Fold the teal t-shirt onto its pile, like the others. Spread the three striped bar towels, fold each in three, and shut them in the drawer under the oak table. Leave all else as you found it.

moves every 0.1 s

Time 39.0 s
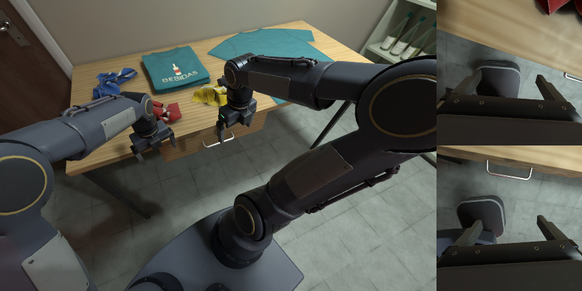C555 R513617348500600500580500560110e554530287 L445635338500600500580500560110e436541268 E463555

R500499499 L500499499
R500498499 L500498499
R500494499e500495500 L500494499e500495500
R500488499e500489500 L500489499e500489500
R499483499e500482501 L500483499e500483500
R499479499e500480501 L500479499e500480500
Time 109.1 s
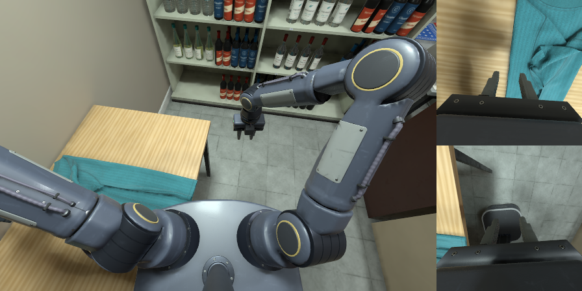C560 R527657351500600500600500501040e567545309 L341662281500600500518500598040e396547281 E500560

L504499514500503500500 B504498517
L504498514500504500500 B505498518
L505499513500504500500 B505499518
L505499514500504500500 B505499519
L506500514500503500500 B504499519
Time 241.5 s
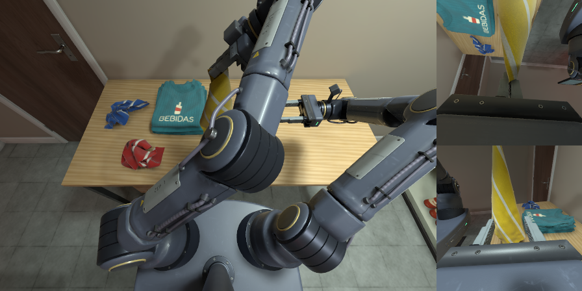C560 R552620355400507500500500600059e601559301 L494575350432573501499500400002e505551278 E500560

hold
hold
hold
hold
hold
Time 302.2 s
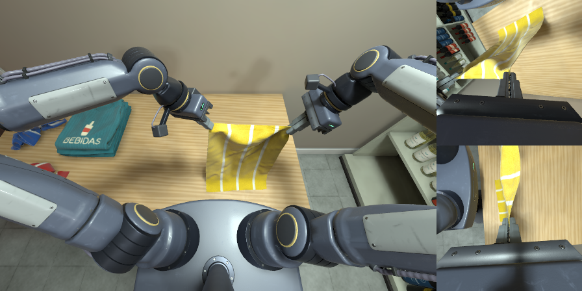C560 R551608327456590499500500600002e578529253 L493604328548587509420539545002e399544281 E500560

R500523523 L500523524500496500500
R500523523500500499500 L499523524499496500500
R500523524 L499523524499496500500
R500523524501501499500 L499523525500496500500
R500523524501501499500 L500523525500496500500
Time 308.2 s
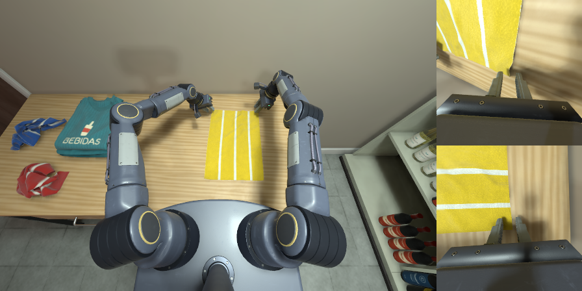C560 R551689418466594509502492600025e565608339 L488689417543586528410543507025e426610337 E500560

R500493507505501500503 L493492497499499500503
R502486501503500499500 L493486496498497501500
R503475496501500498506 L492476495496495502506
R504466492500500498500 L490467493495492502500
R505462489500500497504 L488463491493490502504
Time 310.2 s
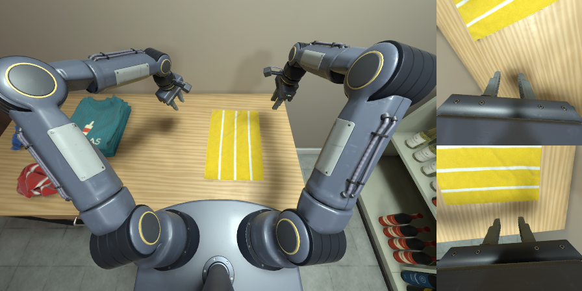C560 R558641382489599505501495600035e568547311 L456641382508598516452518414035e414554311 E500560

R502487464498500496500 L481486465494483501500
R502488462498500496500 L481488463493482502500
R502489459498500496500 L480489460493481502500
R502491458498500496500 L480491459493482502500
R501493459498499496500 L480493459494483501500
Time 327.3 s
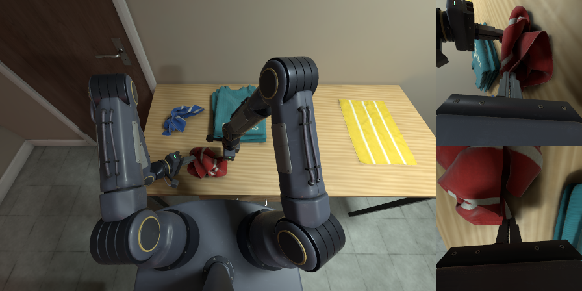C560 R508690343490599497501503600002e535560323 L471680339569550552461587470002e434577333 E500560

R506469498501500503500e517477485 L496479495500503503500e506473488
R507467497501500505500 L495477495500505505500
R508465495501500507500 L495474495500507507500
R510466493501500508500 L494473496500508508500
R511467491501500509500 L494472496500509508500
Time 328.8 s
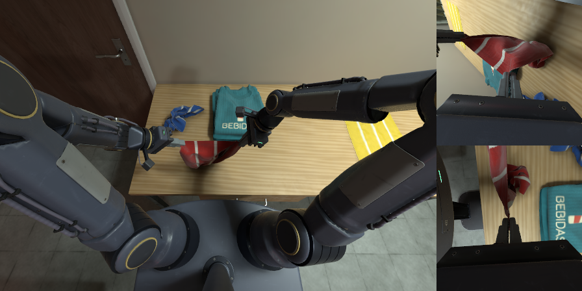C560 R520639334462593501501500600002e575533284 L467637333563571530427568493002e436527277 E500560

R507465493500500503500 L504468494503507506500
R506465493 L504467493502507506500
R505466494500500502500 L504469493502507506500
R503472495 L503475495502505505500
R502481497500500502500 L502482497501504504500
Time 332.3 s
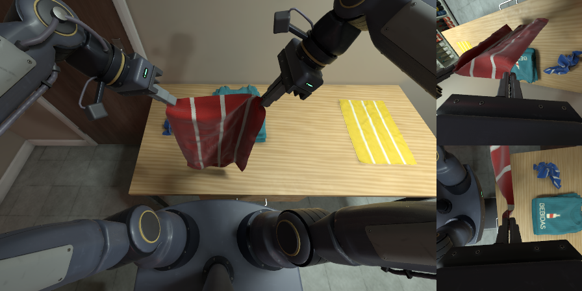C560 R526578327457590501501500600002e578529253 L471578328552582523417542536002e425529238 E500560

hold
hold
hold
hold
hold
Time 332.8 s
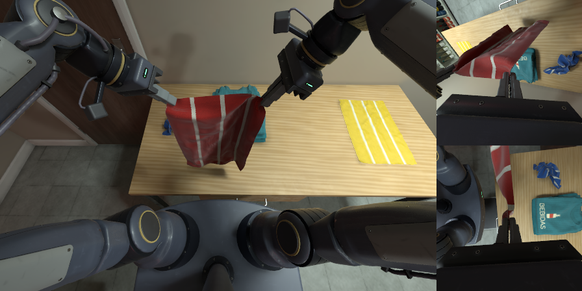C560 R526578327457590501501500600002e578529253 L471578328552582523417542536002e425529238 E500560

hold
hold
hold
hold
hold
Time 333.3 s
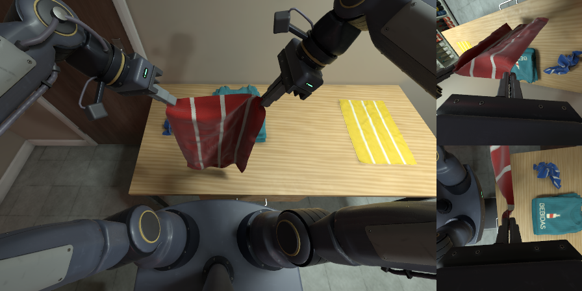C560 R526578327457590501501500600002e578529253 L471578328552582523417542536002e425529238 E500560

hold
hold
hold
hold
hold
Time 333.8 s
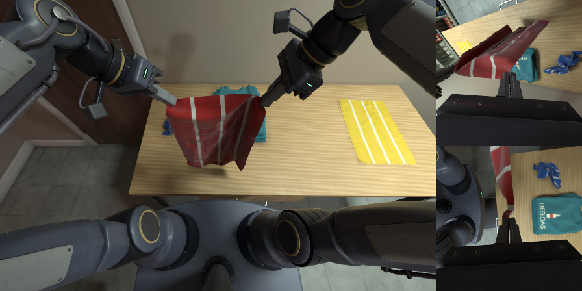C560 R526578327457590501501500600002e578529253 L471578328552582523417542536002e425529238 E500560

hold
hold
B500498500
B501491500
B503482500
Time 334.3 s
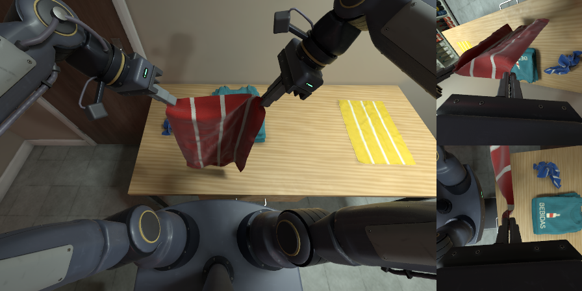C560 R527578327457590501501500600002e579529253 L471578328552582523417543537002e426529238 E500560

B504472499
B505464499
B506456499
B508448500
B508443499
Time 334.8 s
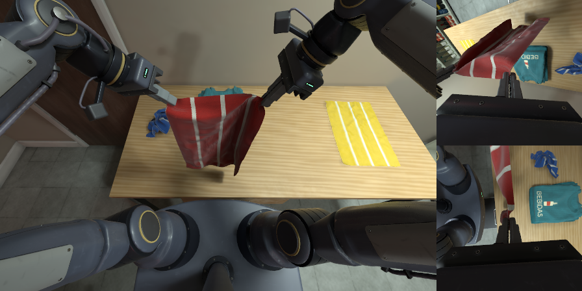C560 R527578327457590501501500600002e576529253 L471578328552582523417542537002e423529237 E500560

B509437499
B510432499
B510429499
B510427498
B510428498
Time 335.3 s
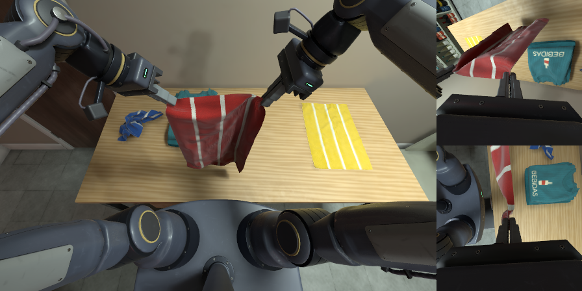C560 R526579327457590501501500600002e574529253 L471578328552582523417542536002e421529237 E500560

B511428499
B510428499
B509433499
B509435499
B509442499
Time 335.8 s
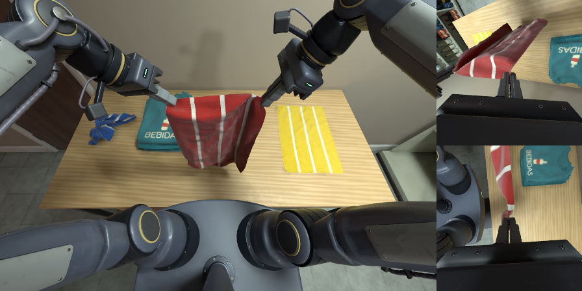C560 R526579327457590501501500600002e575529253 L471578328552582523417542536002e422529237 E500560

B508449499
L497500499 B506456499
B505464499
B504471500
B503480500
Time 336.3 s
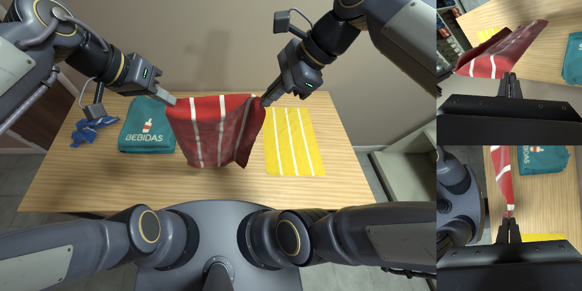C560 R526579327457590501501500600002e577529253 L471578328552582523417542536002e424529237 E500560

B501489500
hold
hold
hold
hold
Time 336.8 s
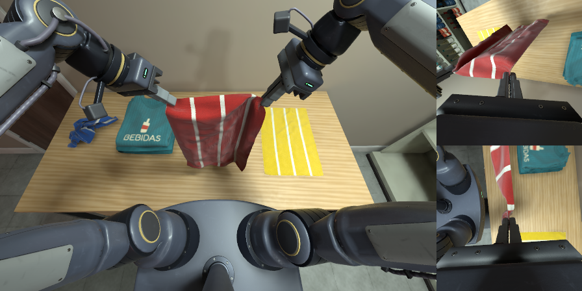C560 R526578327457590501501500600002e579529253 L471578328552582523417542536002e426529238 E500560

hold
hold
hold
hold
hold
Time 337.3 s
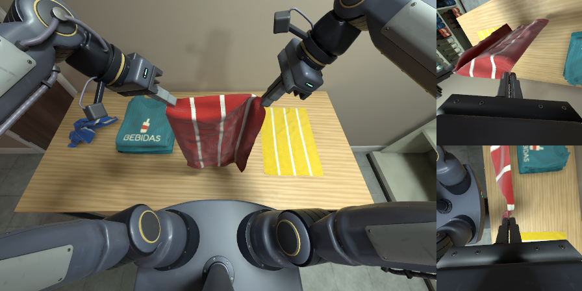C560 R526578327457590501501500600002e578529253 L471578328552582523417542536002e425529238 E500560

hold
hold
hold
hold
hold
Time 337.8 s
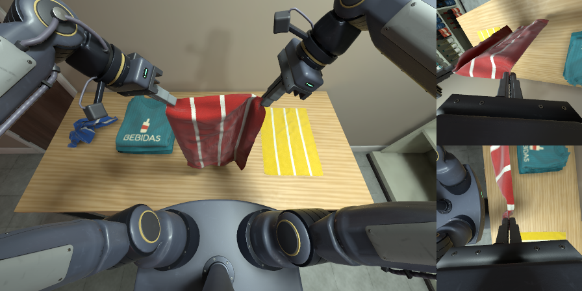C560 R526578327457590501501500600002e578529253 L471578328552582523417542536002e425529238 E500560

hold
hold
hold
hold
hold
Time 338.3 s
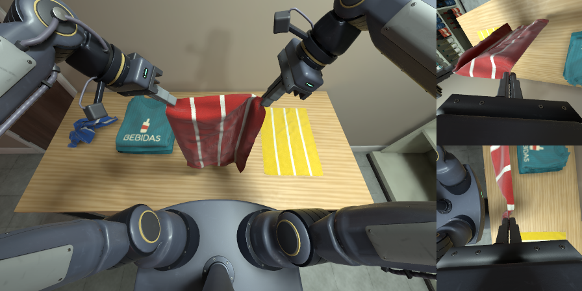C560 R526578327457590501501500600002e578529253 L471578328552582523417542536002e425529238 E500560

hold
R500501497501499500500 L500501497
R501502495502497501500 L499502495499500500500
R501503492502495502500 L499503492498500500500
R502505491503494502500 L499504490498499500500
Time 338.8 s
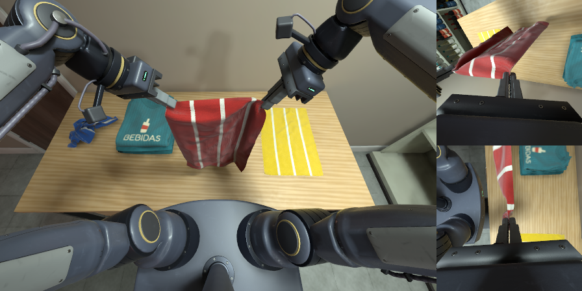C560 R527580325455589501496497600002e578529251 L471579326552583521417543536002e426529237 E500560

R502506489504493502500 L499505489497499500500
R502506487504492502500 L499506488497499500500
R502506487504492503500 L499507488497500500500
R503507488504492503500 L498506488497500500500
R503507488505491502500 L498506488497499500500
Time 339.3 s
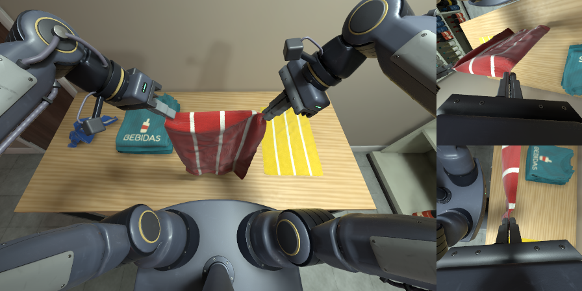C560 R528583320451587501483490598002e579530245 L470583320552583518417545532002e427530233 E500560

R503507488505491502500 L498506487497499500500
R502505488504492502500 L499506488497499501500
R502505489503493502500 L498505490
R503504492503495501500 L498504492498500501500
R502503495502496501500 L498503494
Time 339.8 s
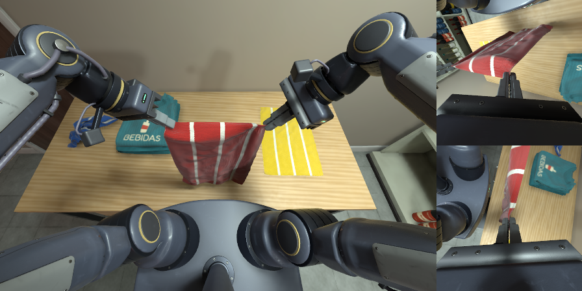C560 R528586315448585501472482594002e579531240 L470585315552584515417547529002e429531230 E500560

R502501497 L498502497499500500500
hold
hold
hold
hold
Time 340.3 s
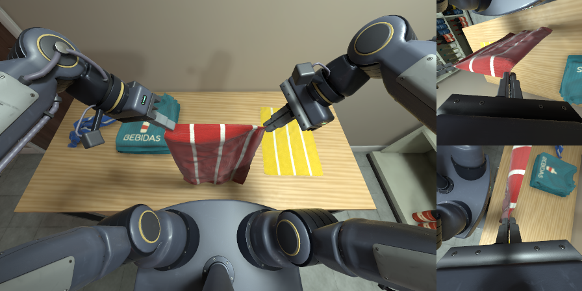C560 R529587314448585500470482594002e579531239 L470586315553584514417547529002e429531229 E500560

hold
hold
hold
hold
hold
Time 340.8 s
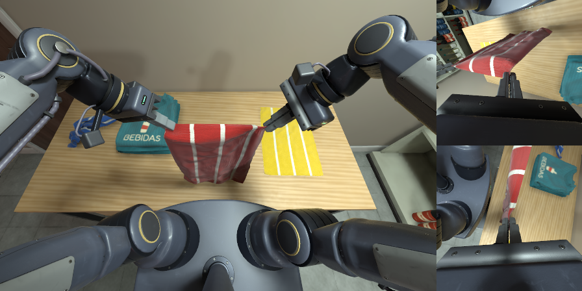C560 R529587314448585500470482594002e579531239 L470586315553584514417547529002e429531229 E500560

hold
hold
hold
hold
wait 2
R502505501 L500504501
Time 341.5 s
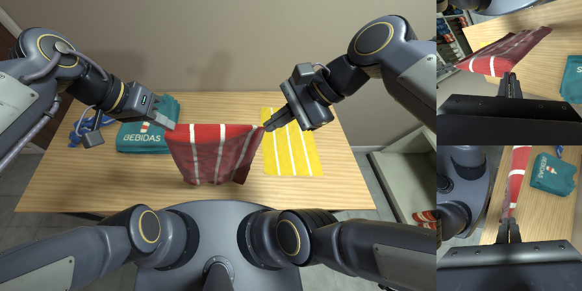C560 R529587314448585500470482594002e579531239 L470586315553584514417547529002e429531229 E500560

R503511503 L502511503
R504518506499501500500 L504518507500500499500
R505522510499502500500 L505522510500500498500
R505526515499502499500 L505525515
R505526518 L505526519500499499500
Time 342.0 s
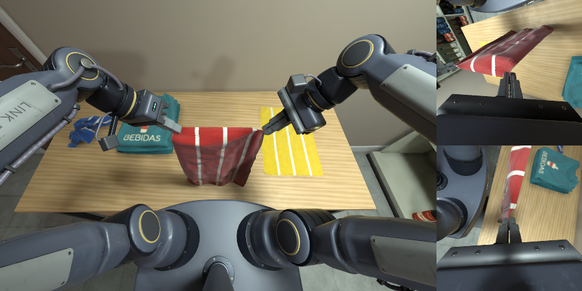C560 R530596318448585500472483594002e578530244 L473595319554583514418549529002e426529236 E500560

R505525522499501498500 L504525523500499498500
R505524525499502498500 L503524525
R504523528499502498500 L502524527500499499500
R503522527500502498500 L502523528500499499500
R503522525500502498500 L502522527500498499500
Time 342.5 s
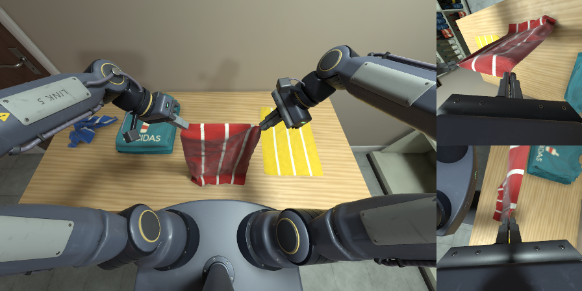C560 R532609331450587499474486595002e578529261 L475608331557581514419552527002e420529255 E500560

R503522524 L502522525500498499500
R503523524500501499500 L502523524e496505536
R504523524499502499500 L502524525501498499500
R504523524499502498500 L503524525
R503523524500502498500 L502524525500498499500
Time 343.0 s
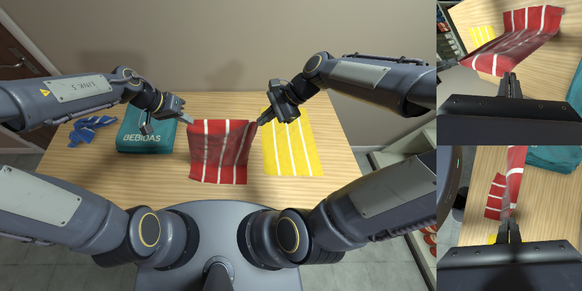C560 R534621344452588499476488596002e577531277 L476620345558580515419553525002e417532273 E500560

R502523523500502498500 L501524524500498499500e504508535
R503523523 L501523524500498499500e509507533
R503524524499502499500 L502523525500498499500e512508533
R503523524499502499500 L502524525500498499500e512510533
R502523524500502498500 L502523524501498499500e513510531
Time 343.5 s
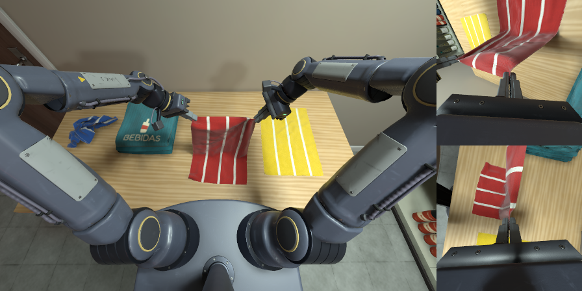C560 R535633357454589499479490597002e576537293 L477632358559579516420555522002e421536291 E500560

R502523524500502498500 L502523524501498499500e515511531
R502524524 L501524524500498499500e516513531
R503523523499502499500 L501524524500498499500e513516530
R502523524500502499500 L501524524500498499500
R502523524500502498500 L501523524500498499500
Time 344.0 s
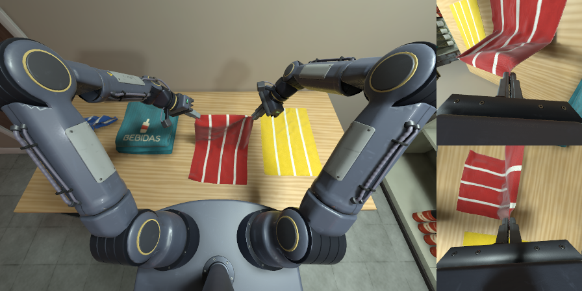C560 R536646369456590500482491598002e574546307 L478645370560578518420557520002e427544306 E500560

R502524524500502498500 L501524524500498499500
R502524524500503498500 L501524524499498499500
R502524523500503498500 L501523523499498499500
R502523523500503498500 L501523523499498499500
R502523523500502498500 L501523523500497499500
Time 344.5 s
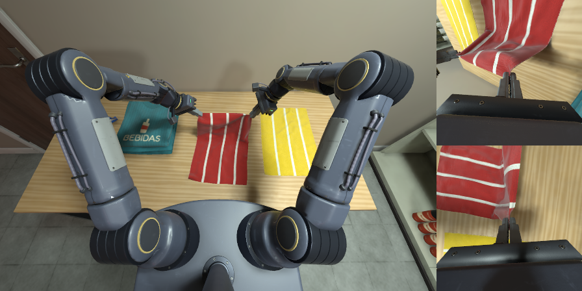C560 R537658382459591501485493599002e571557320 L479657383561577519421559517002e429556319 E500560

R502524524500502497500 L501524524
R501524523500503497500 L501524524500498499500
R501523523500503498500 L501524524499498499500
R501524524500503498500 L500524524499498499500
R501524524500502498500 L500523524499498499500
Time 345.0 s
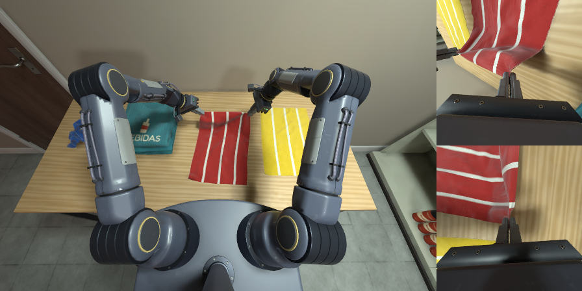C560 R537671395463593502489494599002e567571330 L479670396561576520421560513002e432570329 E500560

R500523523500502498500 L500523524499497499500
R501523523500503498500 L500524524500497499500
R501522523501503497500 L500523523500498499500
R500522524501504497500 L500523524500498499500
R499520523501504497500 L500521523501498499500
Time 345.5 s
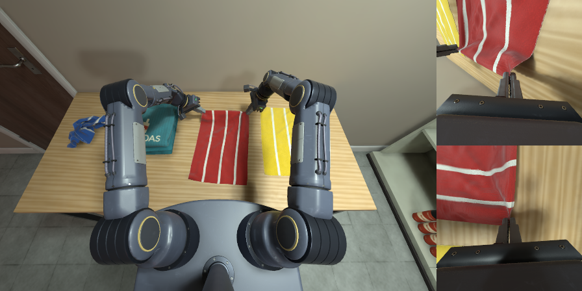C560 R537683407467594503494494600002e561589337 L480683409562575521422562509002e436588336 E500560

R500518520501503497500 L500519521501498500500
R500514515501502498500 L500515516501498500500
R500509511501502499500 L500510511
R500505506 L500505505
R500501501501501499500 L500501501
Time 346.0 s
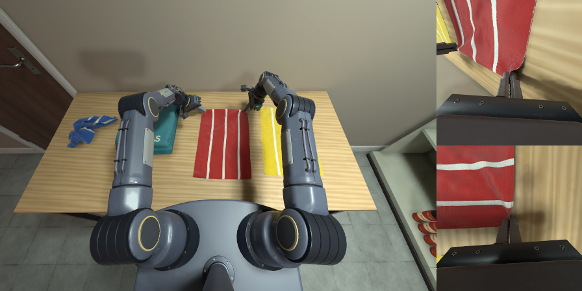C560 R537691415470595505497494600002e557603339 L480690416562575523422562508002e440600339 E500560

L500499499
hold
hold
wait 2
R500498497 L499498498
hold
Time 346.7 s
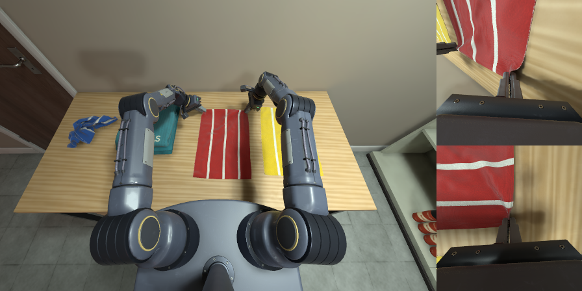C560 R537691415471595506498493600002e557602339 L479690417562575523422562508002e440600339 E500560

hold
hold
R500500499500500500523 L499499499500499500523
R500500500
R500500500 L498499499500500500500
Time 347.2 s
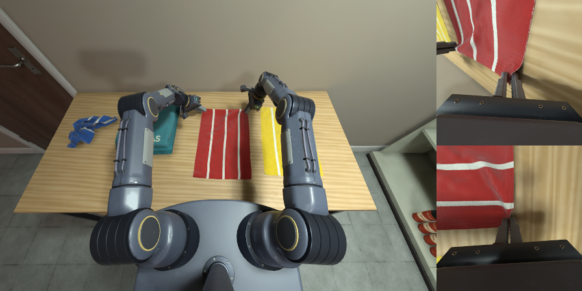C560 R537691415471595506498493600010e557602340 L479690417562575523422562508016e439600339 E500560

R500499500
R500499501 L498499499
R500499501 L499498498
R500499501 L498498498
R500499501 L498497499
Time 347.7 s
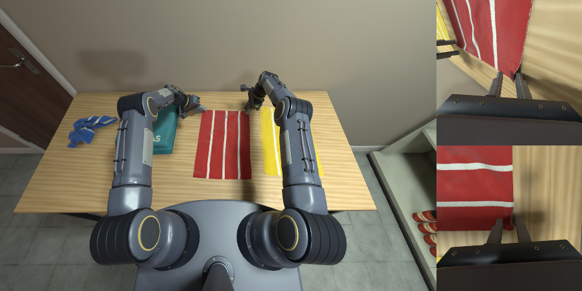C560 R537691416471595506498493600025e556604340 L478690416562575523422562508025e439600339 E500560

R500498503502501500500 L496495499
R501496505504502500500 L493492498
R501494506505502501500 L492491497
R501495506505502501500 L491491497
R501496506505502500500 L492491497
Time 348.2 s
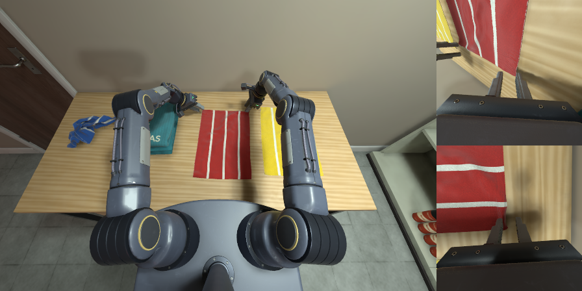C560 R538689420470595513501487599025e557603340 L474686416562575523422562508025e437597338 E500560

R501494505504502500500 L492491497500500500503
R501489501 L492487496
R501483496500500500505 L492483494499500500506
R502473491 L491474492
R503466488498500500510 L490468489499501500504
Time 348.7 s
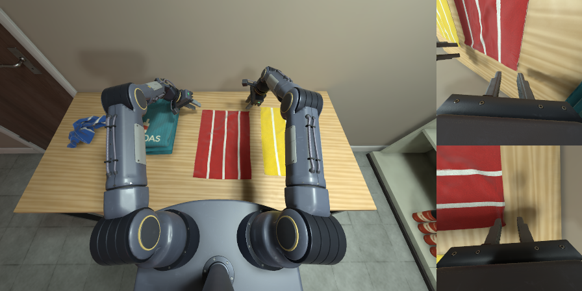C560 R539681419470594515502484599035e558595338 L470678413562575523422562507035e434589336 E500560

R505462484497500500500 L489464487499501500500
R505464481496499499500 L489466486498500500500
R506466479497499497500 L489468486498499499500
R506469477498500496500e497464487 L490470486498499499500
R507470474498500495500 L490472485498499500500
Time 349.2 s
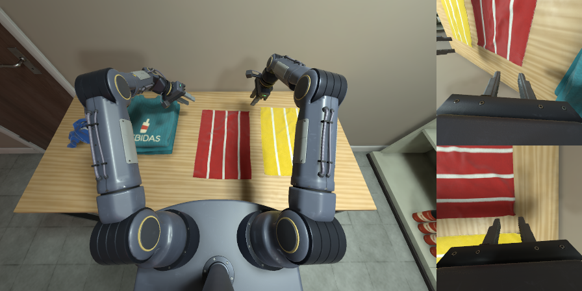C560 R541664410474596511501489599035e560575333 L465661407562575521422563505035e431573330 E500560

R507470472498500495500 L491472485498499500500
R508471470497500495500 L492473484498499499500
R509473468497500495500 L492474484498499499500
R510474466498500495500 L493475484498498500500
R510474463498500495500 L493475484498498500500
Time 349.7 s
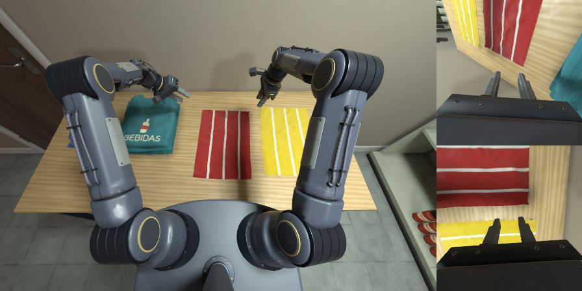C560 R546649394483598507500492600035e560556321 L460648399562576520423563500035e429561323 E500560

R511476460497500495500 L494477483498498500500
R511478460497500495500 L494480483498499499500
R512479457498500495500 L495481483498499499500
R512481455498500495500 L495483483498499500500
R512484452498499495500 L497484482498498500500
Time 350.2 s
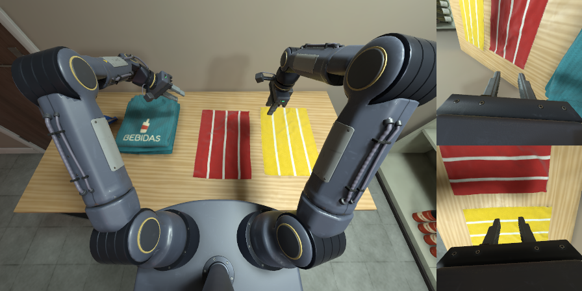C560 R552639373492600504500496600035e562541305 L457638391562576519423564496035e428552315 E500560

R514486450497500495500 L497486482
R513488451497500495500e504480465 L498490483499498499500
R512491456498500495500e503484469 L499493485498499499500
R509495465498500496500 L500495488
R507497473 L500496491499499500500
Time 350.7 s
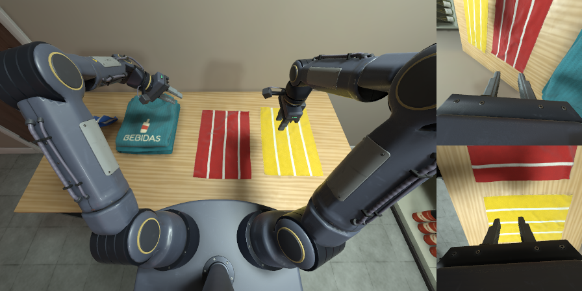C560 R558635351500600501500499600035e565531288 L457634384563576519424565493035e427546309 E500560

R504498484499500499500 L500498494
hold
hold
L500499500
hold
hold
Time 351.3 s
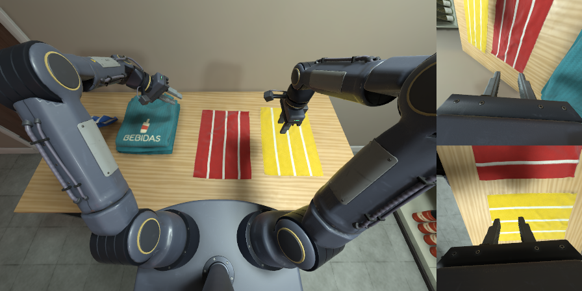C560 R558635349500600500500500600035e566531285 L457634384562576519424564492035e427545308 E500560

hold
L501499501501500500500
L501497504504499500500
L502496508506497500500
L502494512508496500500
L502493515510494500500
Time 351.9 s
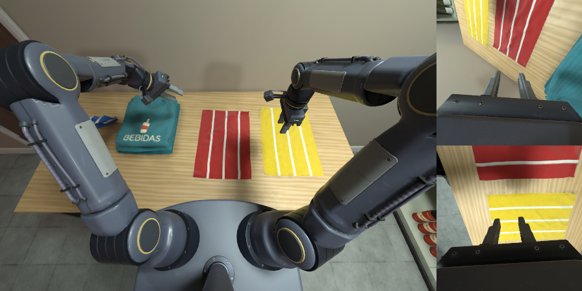C560 R558635349500600500500500600035e566531285 L457633388561574528424565495035e426545307 E500560

L500491518512493501500
L498489519514491502500
L496487520515489503500
L492486520515487504500
L488486519514486506500
